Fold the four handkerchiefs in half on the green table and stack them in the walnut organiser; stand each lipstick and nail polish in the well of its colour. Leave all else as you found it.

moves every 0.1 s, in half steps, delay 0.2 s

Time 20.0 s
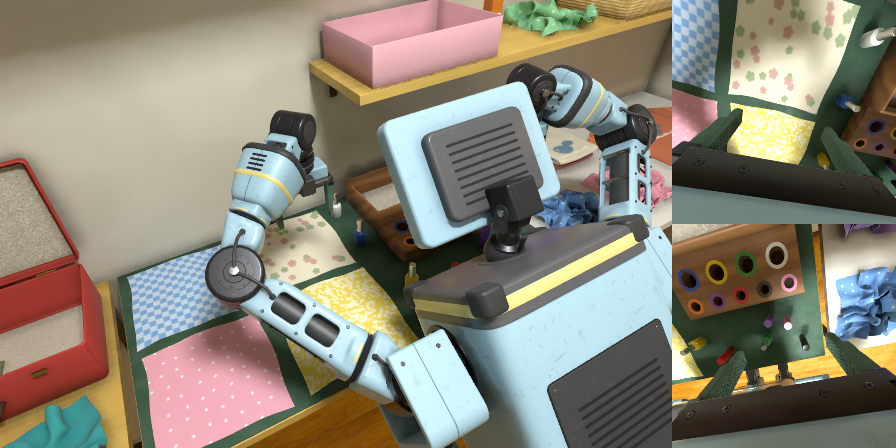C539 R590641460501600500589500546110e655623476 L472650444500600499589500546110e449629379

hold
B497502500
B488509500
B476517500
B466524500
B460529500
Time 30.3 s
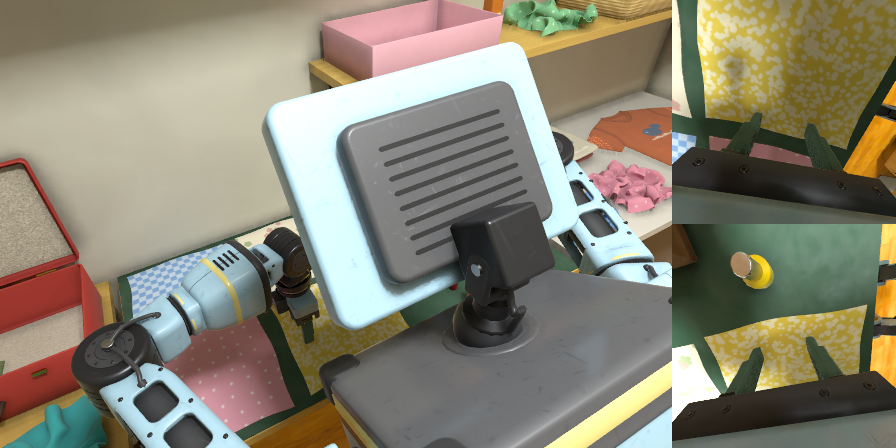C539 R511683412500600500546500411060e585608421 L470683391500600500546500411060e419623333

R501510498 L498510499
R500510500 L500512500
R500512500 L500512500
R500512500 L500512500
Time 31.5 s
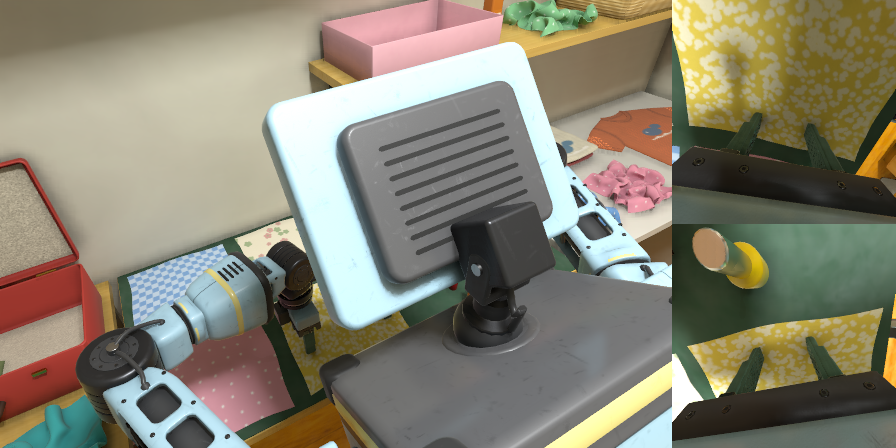C539 R511690411500600499546500411060e584611421 L470690391500600500546500411060e419625333

hold
hold
hold
hold
R498500499
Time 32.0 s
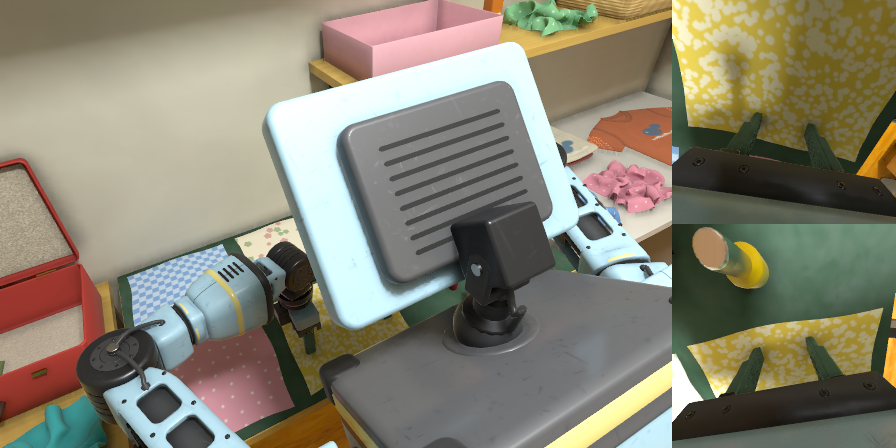C539 R511690411500600499546500411060e584611421 L470690391500600500546500411060e419625333

R498502499 L500502500
R498504499 L500504500
R500506500 L500506500
R500508500 L500508500
hold
R500506500
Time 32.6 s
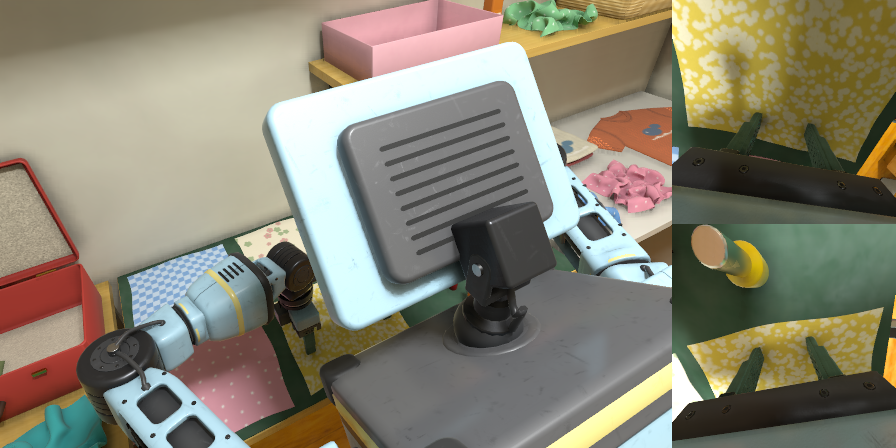C539 R511690411500600499546500411060e584612421 L470690391500600500546500411060e419626333

L500506500
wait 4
R500508500500500500495 L500506500500500500495
hold
R499506502
hold
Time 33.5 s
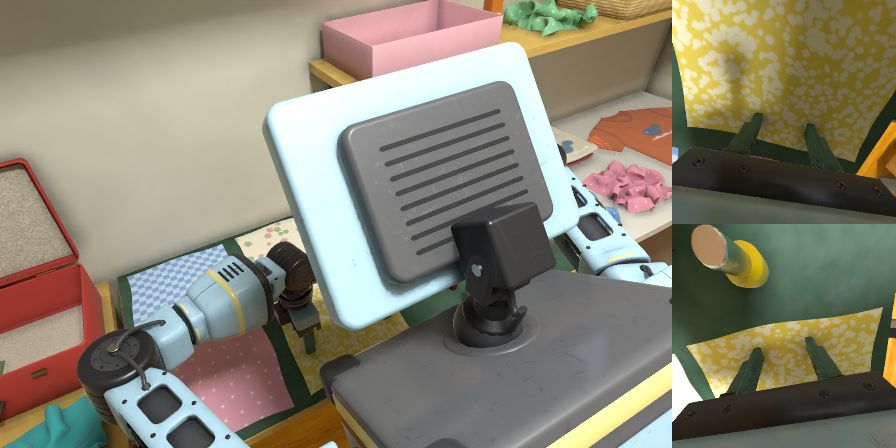C539 R511690411500600499546499411055e584612421 L470690390500600499546499411055e420626333

R499506502502500501495 L497508501502500501495
hold
R499508502500500500494 L497506503502500501494
hold
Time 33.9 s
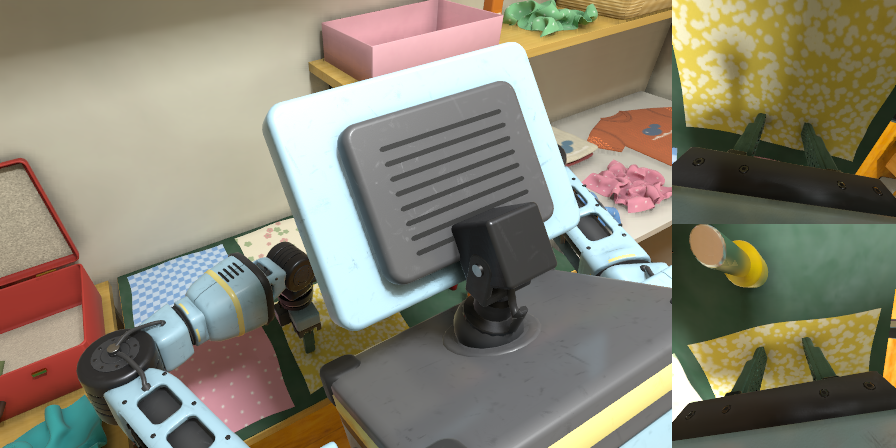C539 R511690411500600500546500411050e584612421 L470690390500600500546500411050e419626333

R498506504500500500495 L497506503502500501495
hold
R499508502502500501495 L498508504500498500495
hold
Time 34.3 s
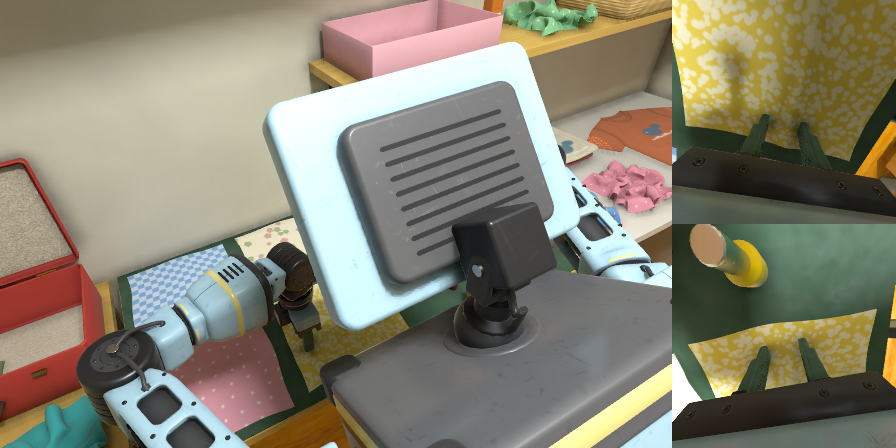C539 R511690411500600499546499411040e584612421 L470690390500600500545500411040e419626333

R499508502499500502494 L498506504502500501494
R499506502
R498506504500500500495 L497506503502500501495
hold
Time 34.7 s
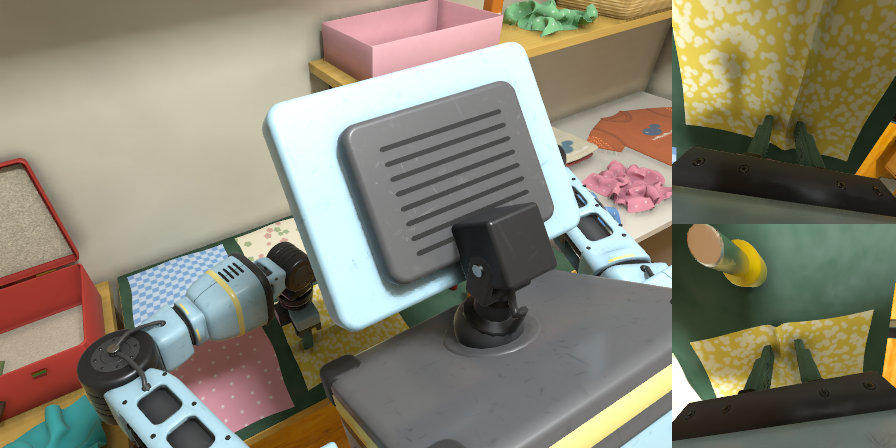C539 R511690411500600499546499411030e584612421 L470690390500600500546500411030e419626333

R499508502502500501494 L497508503500500500494
hold
R501508503500500500495 L497506503502500501495
hold
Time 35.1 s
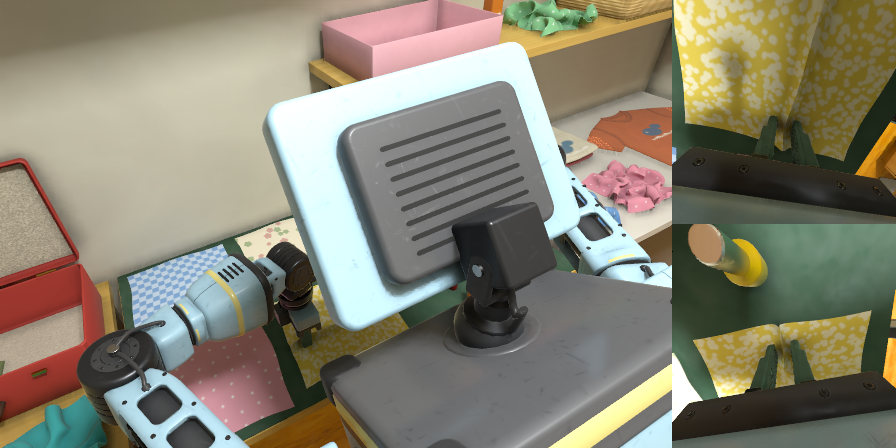C539 R511690411500600500546500411019e584612421 L470690390500600499546499411020e419626333

R500506504500500500495 L497508501500500500494
hold
R501508503500500500497
L497506501
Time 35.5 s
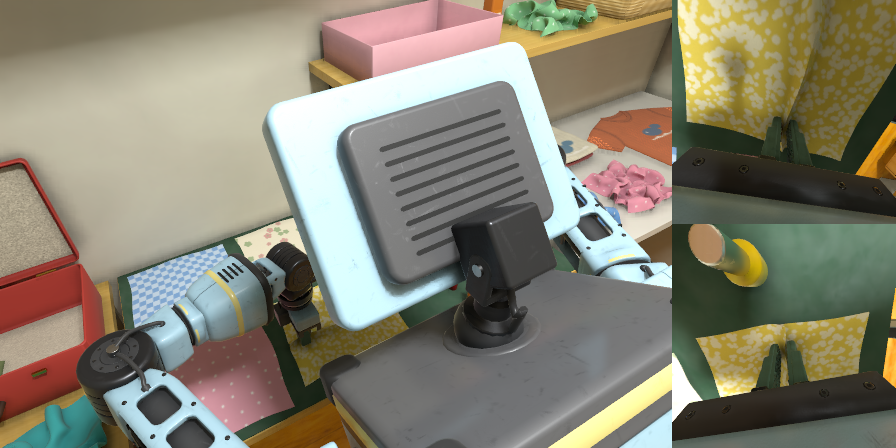C539 R511690411500600499546499411011e584612421 L470690390500600500546499411009e419626333

R499508502500500500504
hold
R502508501500500500497 L497508501502500501497
hold
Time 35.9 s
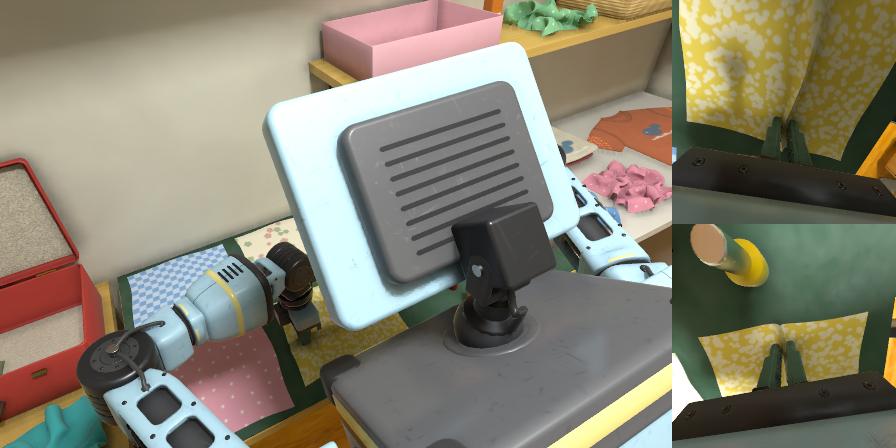C539 R511690411500600499546500411009e584612421 L470690390500600500546500411009e419626333

R502506501 L497506501500500500504
R499506502500500500505
R500508500500500500495 L499508502500500500495
hold
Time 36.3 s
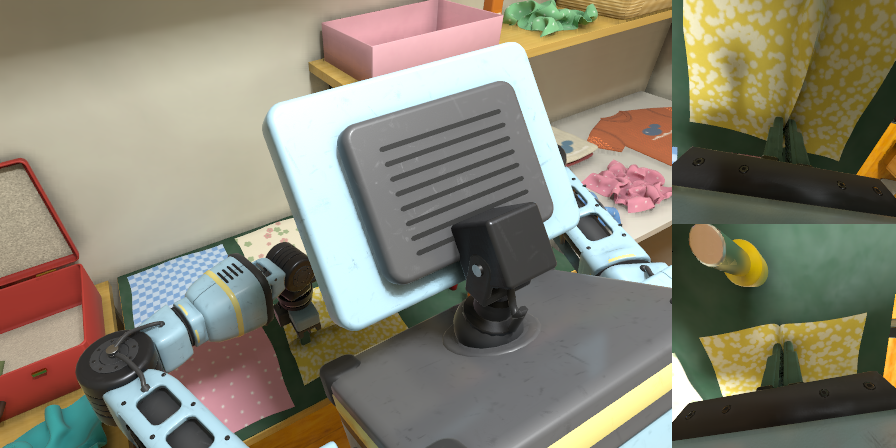C539 R511690411500600500546500411005e584612421 L470690391500600500546500411006e419626333

L497506501
hold
hold
R502506501
L497508501
R500508500
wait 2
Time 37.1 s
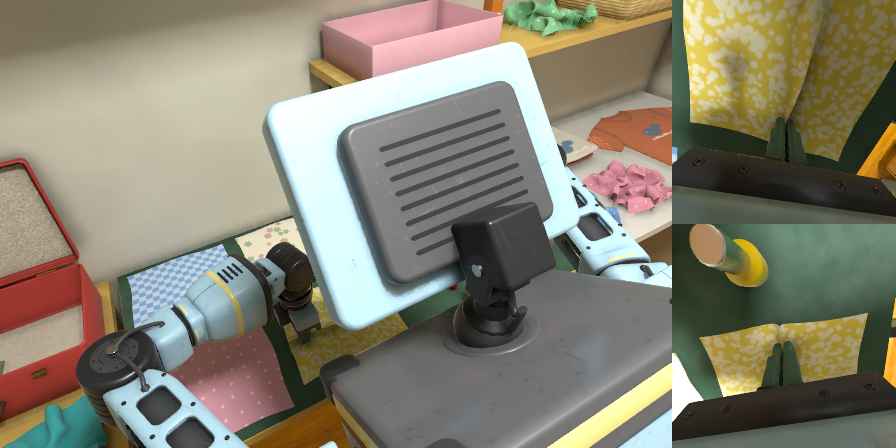C539 R511690411500600500546500411002e584612421 L470690391500600500546500411002e419626333

L499500502500500500514
L497498501500500500509
L497498503
L498498505498500499506
L496500509
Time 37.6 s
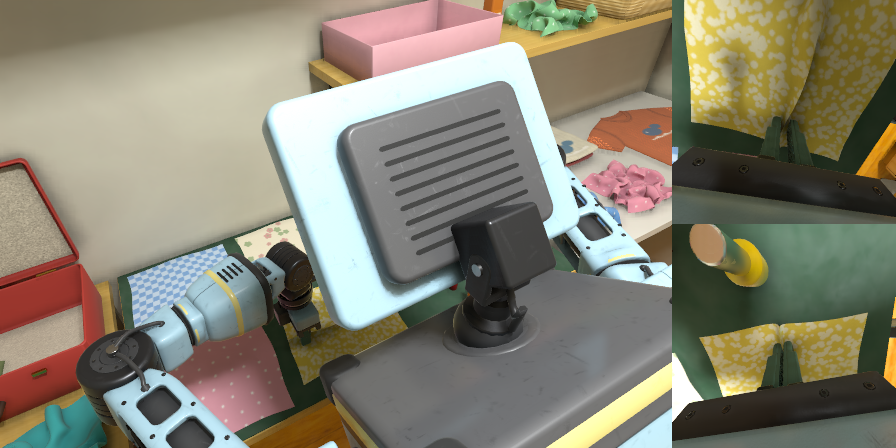C539 R511690411500600500546500411002e584612421 L469690391500600500546500411011e419626333

L495500511497502501511
L495500511
L497500507498500499500
L498504504
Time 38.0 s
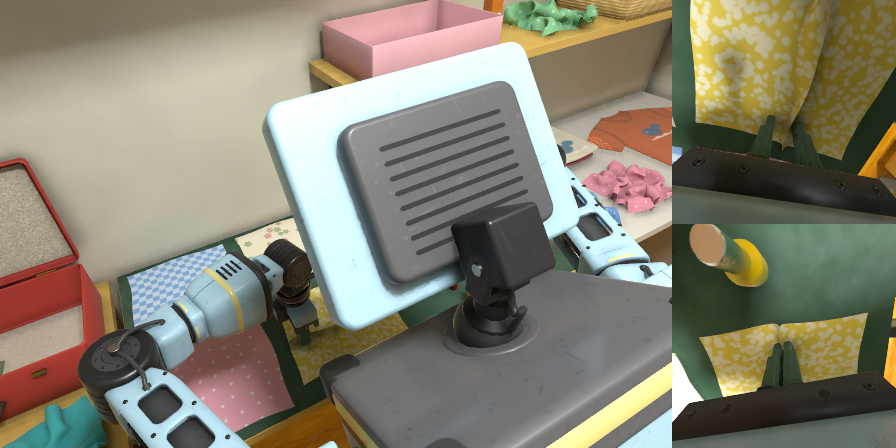C539 R511690411500600500546500411002e584612421 L468690393500600499545499411027e420626334

L499506502
L499506502
hold
hold
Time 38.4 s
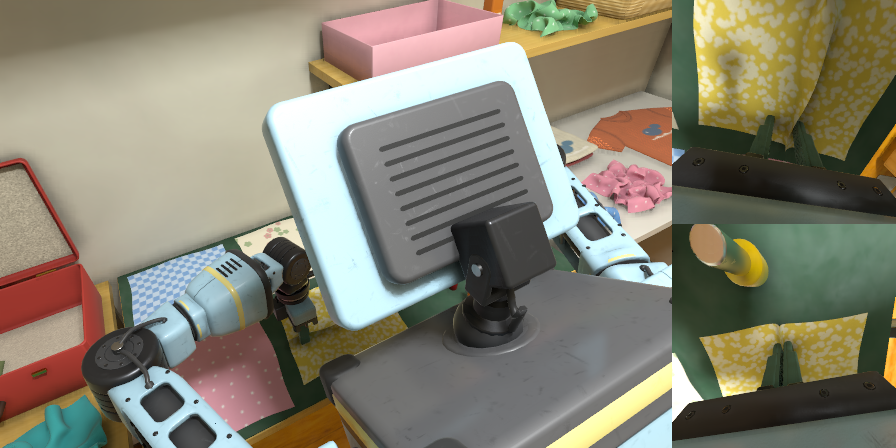C539 R511690411500600500546500411002e584612421 L468690393501600498546498411027e420626334

hold
L500506500
hold
L500508500
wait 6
L500508500498500499496
L501508498
L502508496498500499496
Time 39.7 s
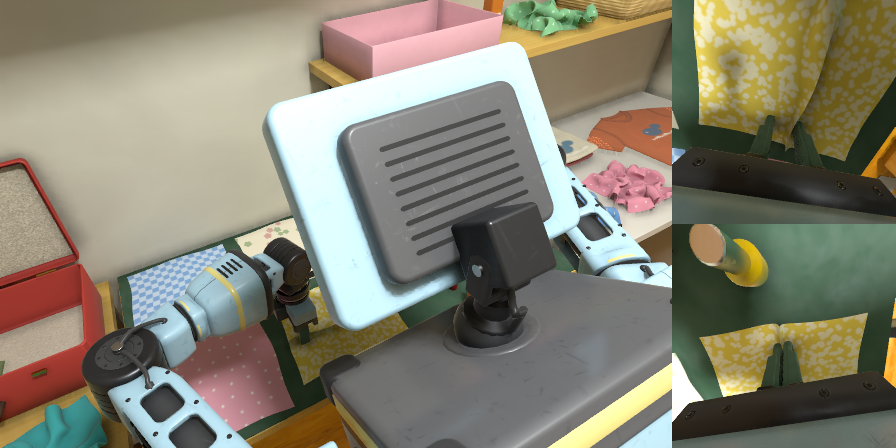C539 R511690411500600500546500411002e584612421 L468690393500600499546499411027e420626334

L502508495
L503508493498500499495
L503508493
L503510493498500499496
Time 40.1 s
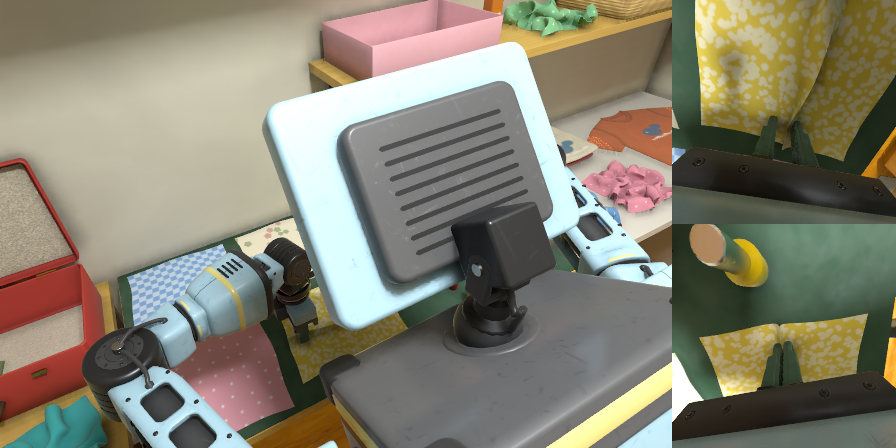C539 R511690411500600500546500411002e584612421 L468690393500600499546499411016e420626334

hold
L503508493498500499497
hold
L503510493498500499497
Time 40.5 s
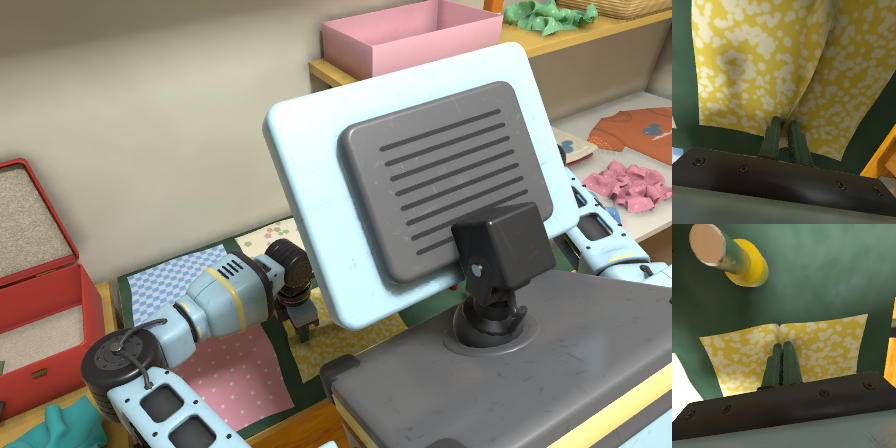C539 R511690411500600500546500411002e584612421 L469690392500600499546499411009e420626334

hold
L502508495498500499495
hold
L502508495
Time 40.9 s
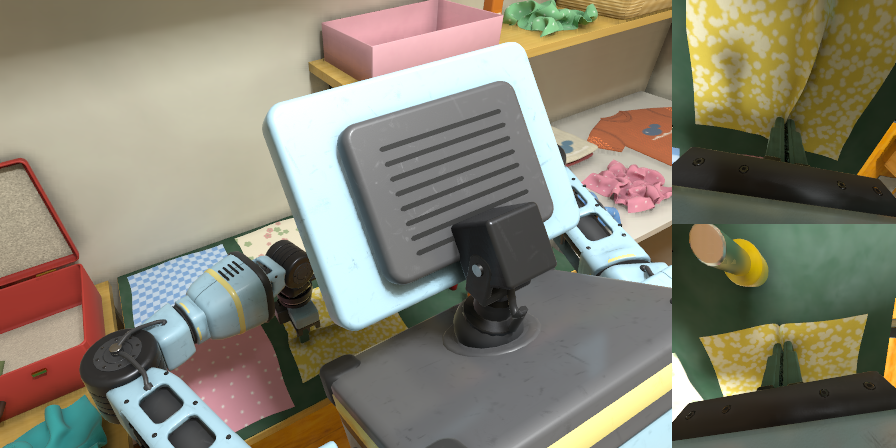C539 R511690411500600500546500411002e584612421 L469690391500600499546499411002e420626334

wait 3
L500510496
hold
hold
R502504501 L500506496
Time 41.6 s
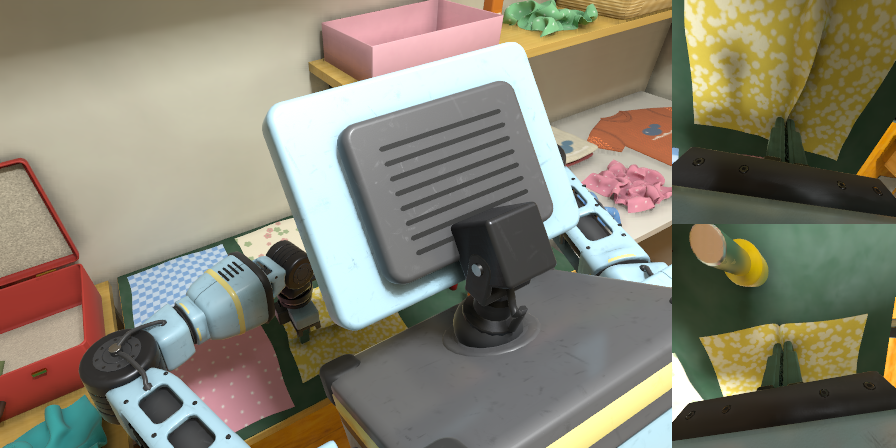C539 R511690411500600500546500411002e584612421 L469690391500600499546499411002e420626333

R501500503 L500500496498500499500
R500490504 L500490496
R499478506 L498478499501500498500
R498466508 L497468503
R498462510 L496462505502500501500
R494460513504500500500 L494460508503500503500
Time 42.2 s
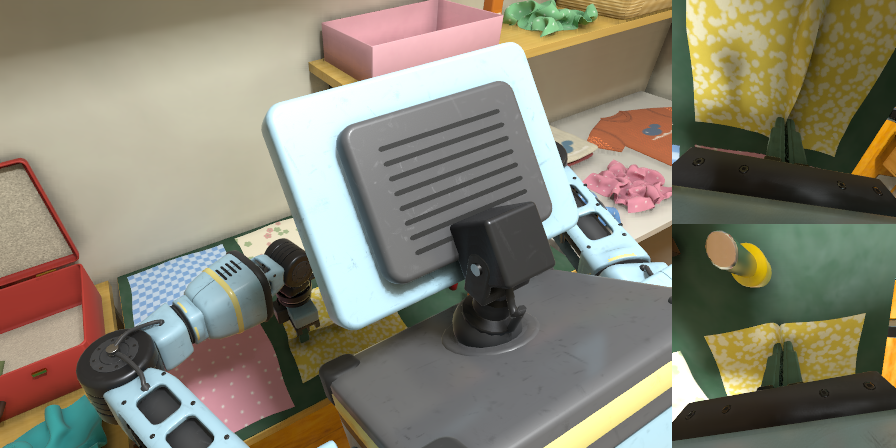C539 R511687412500600499546500411002e585610421 L469687391501600499546498411002e419625333

R493460515506500501500 L493458510505500502500
R493458516509500504500 L492458514509500504500
R492458518510500507500 L490460517510500507500
R491458520513500506500 L488460521512500508500e501472498
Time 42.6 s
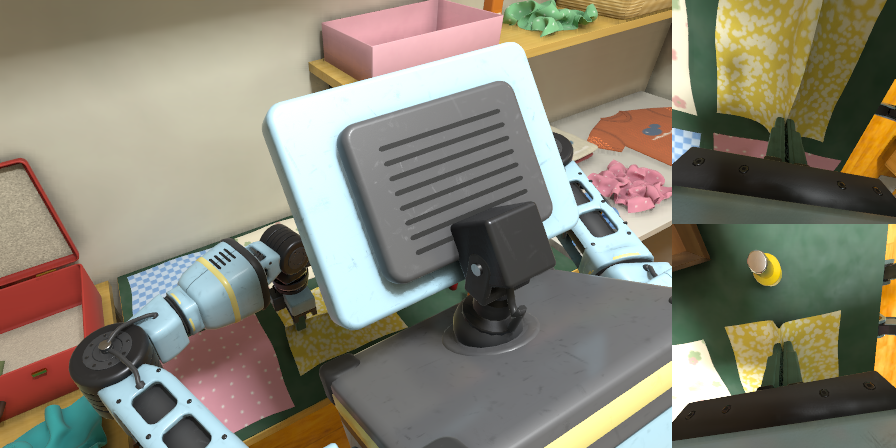C539 R510678415499600503546503411002e586606420 L468678393500600502546502411002e419620332

R491460520515500507500 L487460523514500508500e503468499
R490460522515500507500 L487460523515500507500
R489462524515500507500 L488462521515500507500
R488464525515500507500 L487464525514500508500
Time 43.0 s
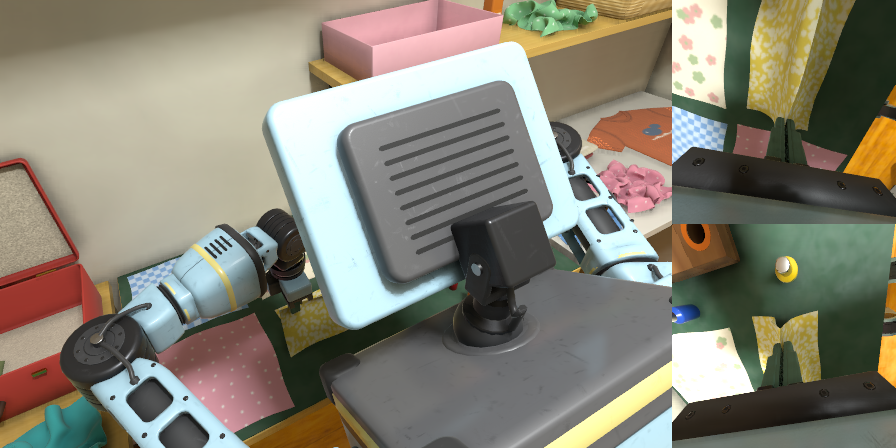C539 R507669419493599512546514412002e587600419 L466669397494599512545513412002e419615332

R488466525515500507500 L487466525514500508500
R489470524513502506500e502478492 L487470523512500508500
R491476520510502507500 L489476519511500505500
R494484513509500504500 L492484512509500504500
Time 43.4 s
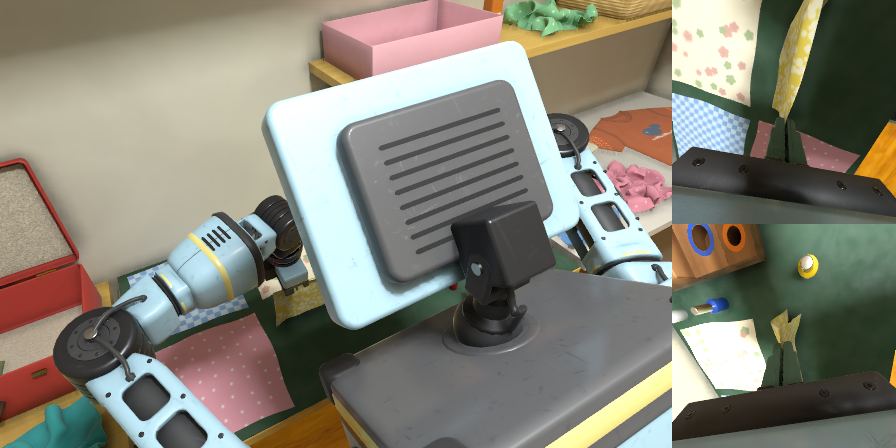C539 R505661425489597522545525414002e587596418 L463662403489597522544524414002e420611332

R497490507 L494490508
R498496504502500501500
hold
hold
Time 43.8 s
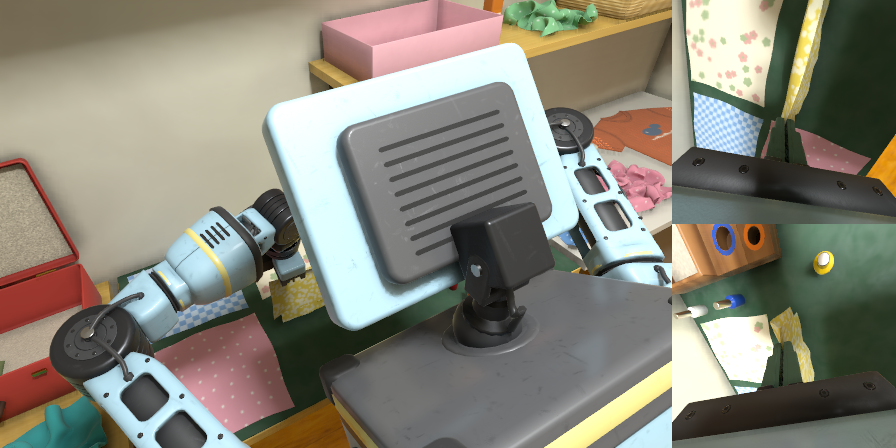C539 R503658427486595527544530415002e587595417 L462659405487595527543530415002e420611331

hold
hold
hold
hold
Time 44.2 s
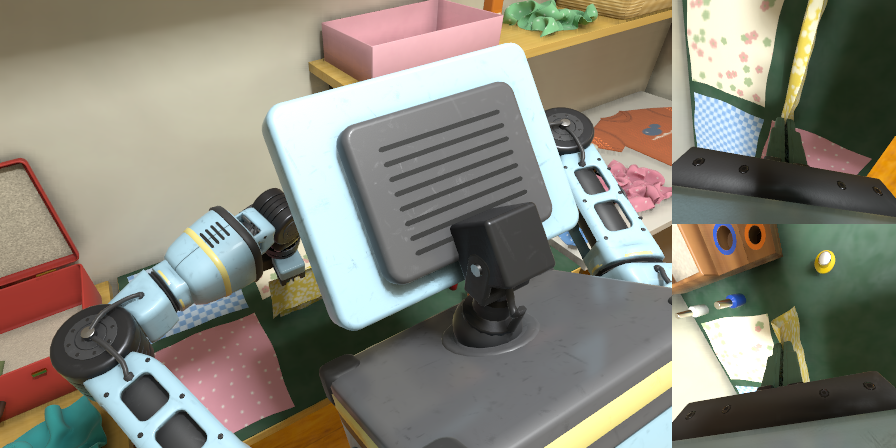C539 R503658427486595527543531415002e587595417 L462659405487596527543530415002e420611331

hold
hold
hold
hold
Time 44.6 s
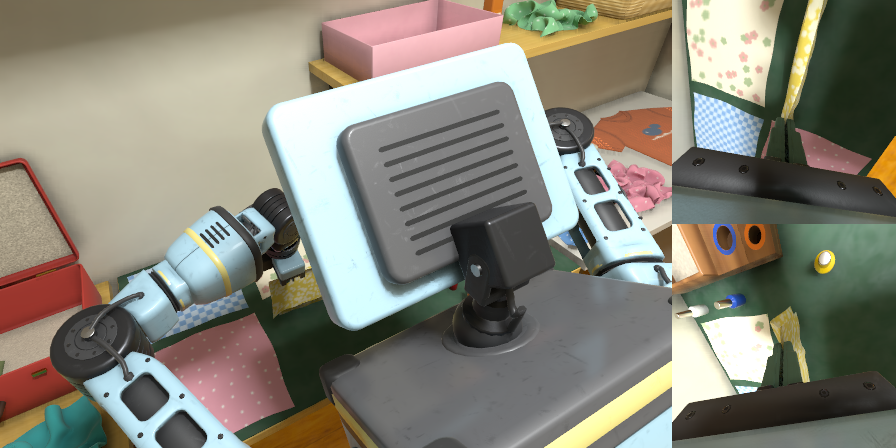C539 R503658427486595527543531415002e587595417 L462659405487596527543530415002e420611331

hold
hold
hold
hold
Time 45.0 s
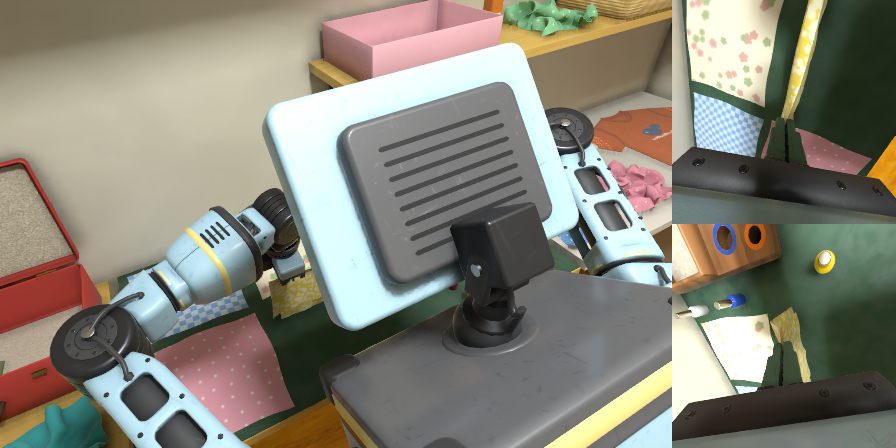C539 R503658427486595527543530415002e587595417 L462659405487596527543530415002e420611331

hold
hold
hold
hold
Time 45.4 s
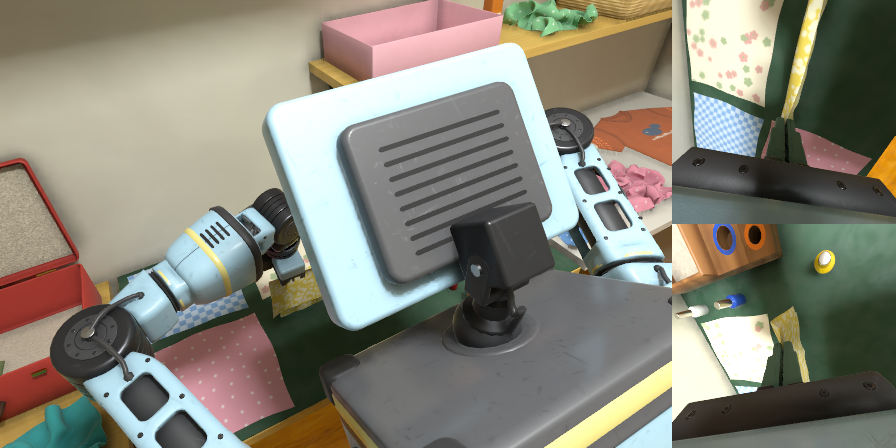C539 R503658427486595527543530415002e587595417 L462659405487596527543530415002e420611331

R501504498502500501500 L501502498501500503500
R502506495 L502504496
R506512492504500502500 L504510491504500502500
R506516487505500502500 L506516487505498502500
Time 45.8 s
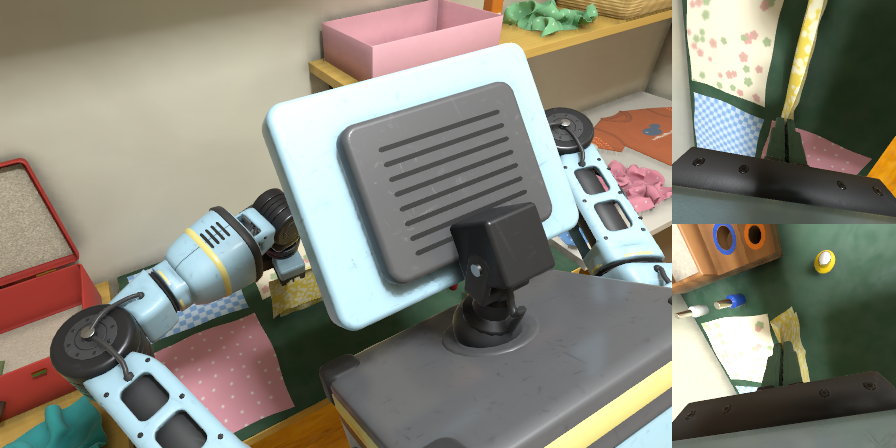C539 R503659427485595528543531415002e588595417 L462659405486595527543530415002e420611331

R508522482507500503500 L510520483508498506500
R511526476508500502500 L514524480508500506500
R513530475507500503500 L514526478509500504500
R512530475507500503500 L513528477507500503500e492506490
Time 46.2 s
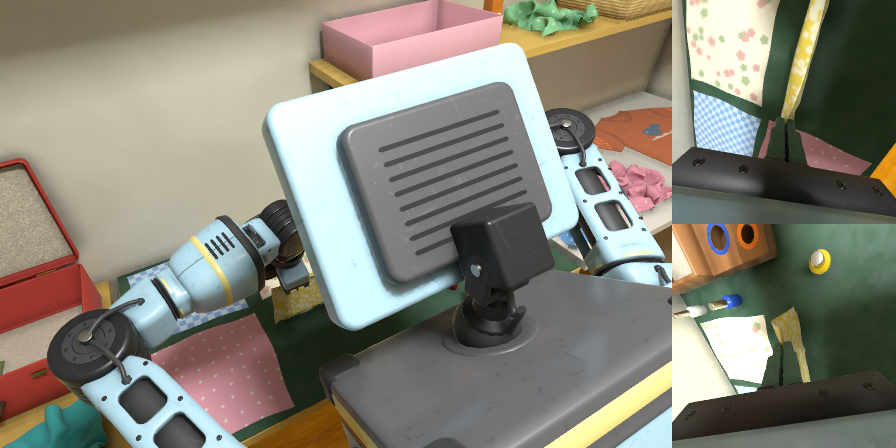C539 R505663424484593532543536417002e589596418 L464663402483594531543535417002e418613330

R512530475507500503500 L512530475507500503500
R512528475507500503500 L513530475507500503500
R514530474507500503500 L514530474507500503500
R514530474507500503500 L514528474506500505500
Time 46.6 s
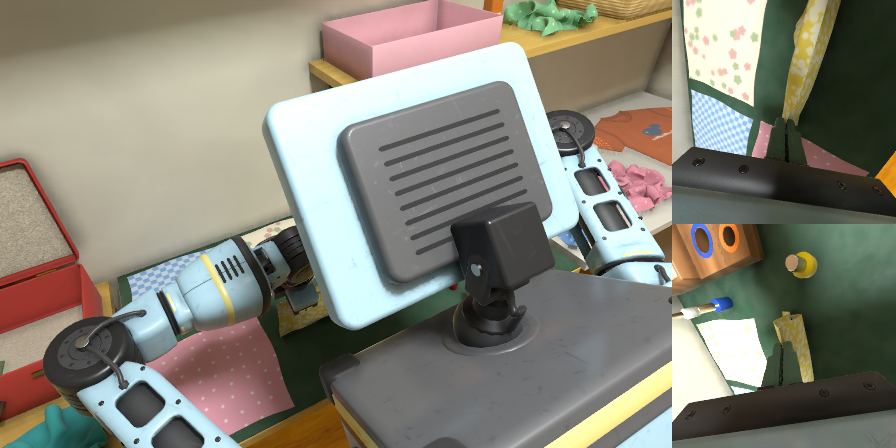C539 R508669418481591537542541419002e589597418 L466669397481591537542541419002e417615328

R514530474507500503500 L514530474505500504500
R513528475507500503500 L513530475505500502500
R513528475505498502500e491506500 L512528475507500503500
R512528473505500502500 L512530473507500503500
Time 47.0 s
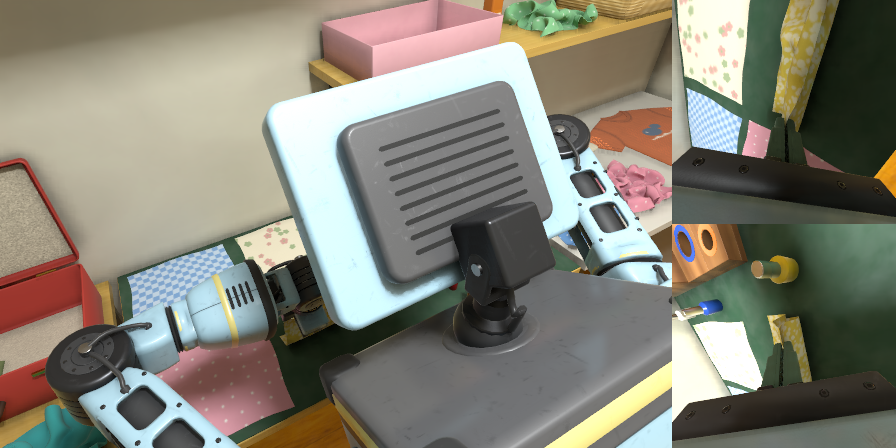C539 R511674413479589541541546421002e589599419 L469674392478589540541546421002e416617328

R512528473505500502500 L514528474505500502500
R513528475505500502500 L513526475505500502500
R512524479505500504500 L512522479e506506507
R510518483 L508518482504500502500e505508504
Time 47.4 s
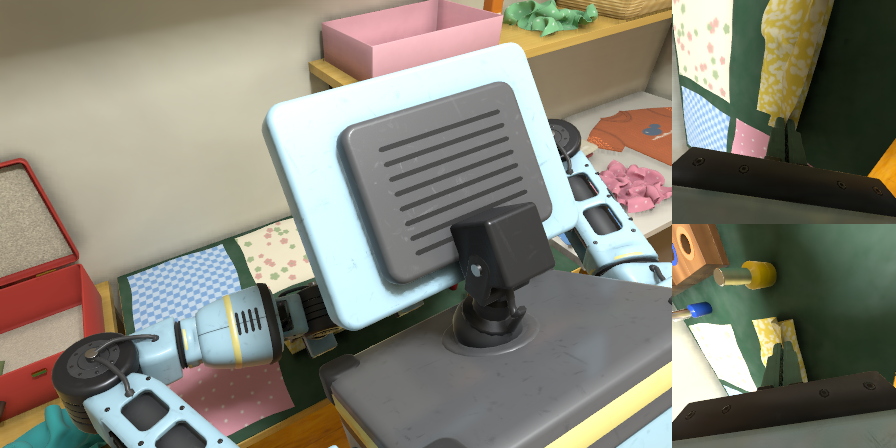C539 R514681407477586545540551424002e585602419 L472681385477586545539551423002e416623328

R508512488502500501500 L505512489e505506504
R503508493 L503508493e502506501
hold
hold
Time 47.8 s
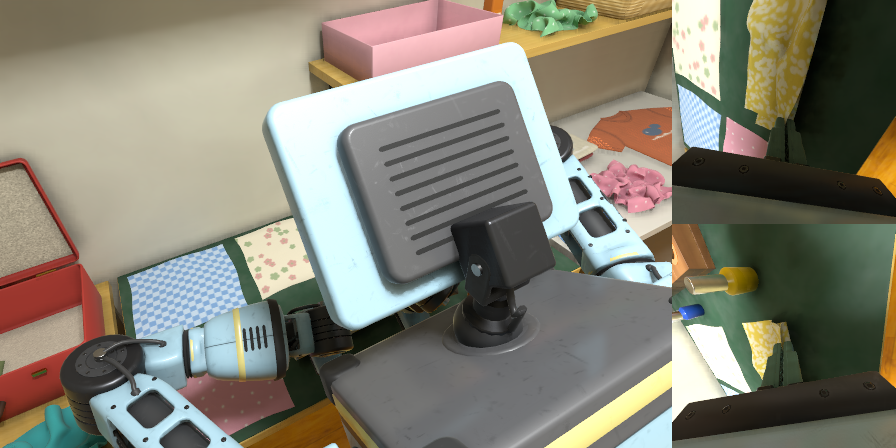C539 R515684403476585547539553425002e584604420 L474684382476585547539553425002e416623329

L500502500
hold
hold
hold
hold
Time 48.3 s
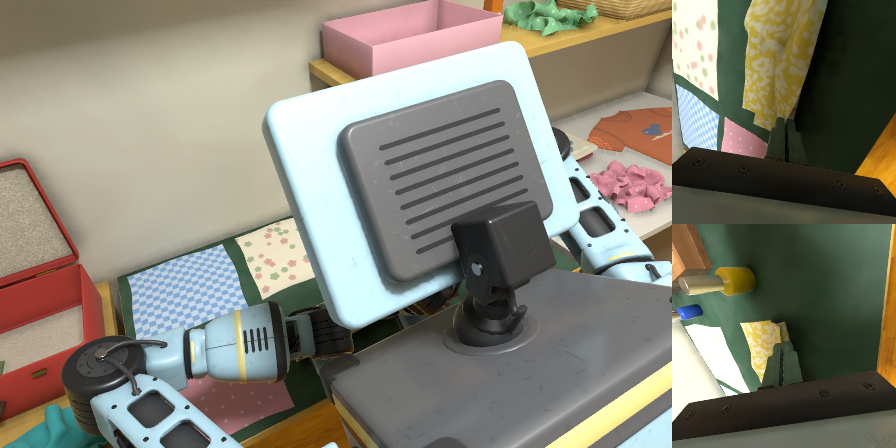C539 R516685403476585547539553425002e584604420 L474685382476585547539553425002e416624329

L502500501
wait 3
R498494504502500501500 L498494504501500503500
R496486509504500502500 L494486508503500503500
R491472516505500502500 L491472516505500502500
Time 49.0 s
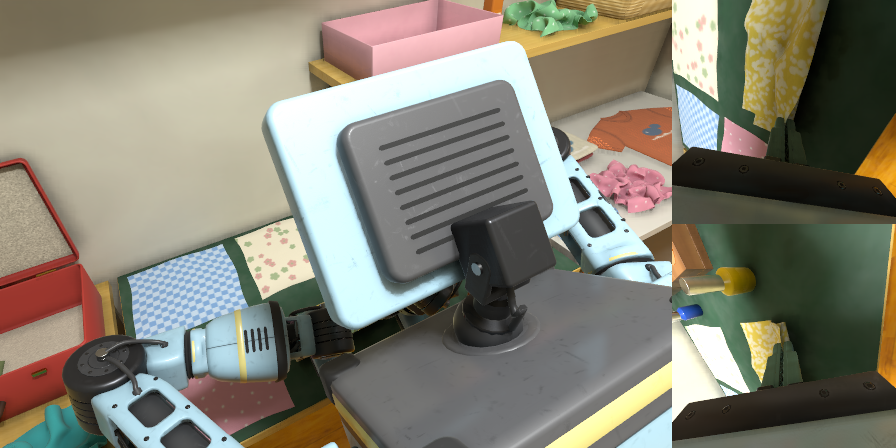C539 R515685403476585547539553425002e584604420 L474684382475585547539553425002e417624329

R487458523507500503500 L487460523507500503500
R481446531509500504500 L483446532509500504500
R479438537510500507500e514462489 L481438537511500505500
R480434539512500508500 L480434539513500506500e499460493
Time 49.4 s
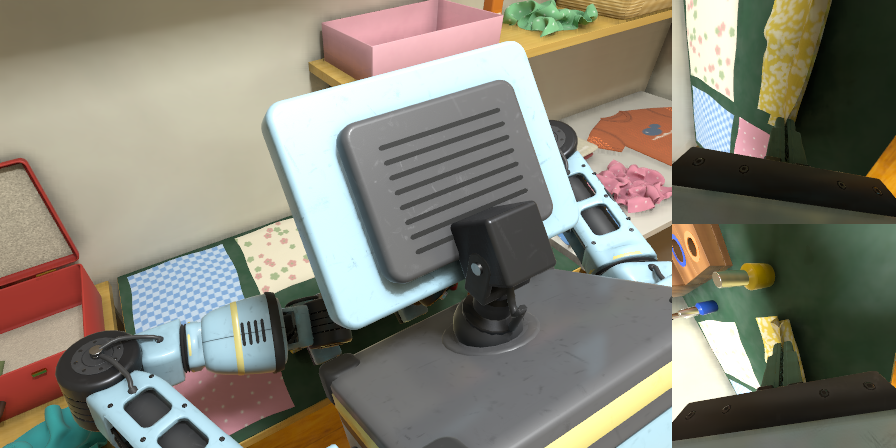C539 R513676408474582552538558428002e586600419 L471676387473582551537558427002e416620329

R480432539513500506500 L478432538512500508500
R480432539513500506500 L480432539514500508500
R480436539513500506500 L480436539515500507500
R479432541514500508500 L479432541515500507500
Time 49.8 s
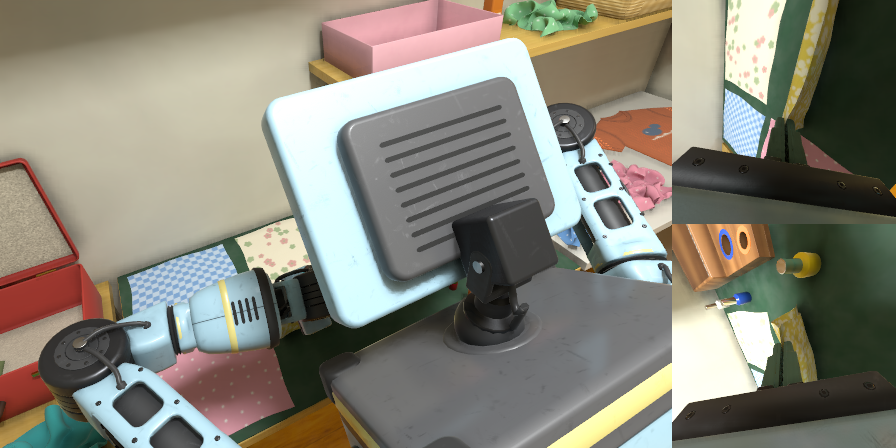C539 R508662417470575558535566433002e589592416 L467662395469575558534566433002e416612327

R477432540516500509500 L479432541515500507500
R477434540516500509500 L479434541516500509500
R479436541518500508500e509504500 L479436541517500510500e505474498
R481444537516500507500e507510503 L481444537516500507500e506476496
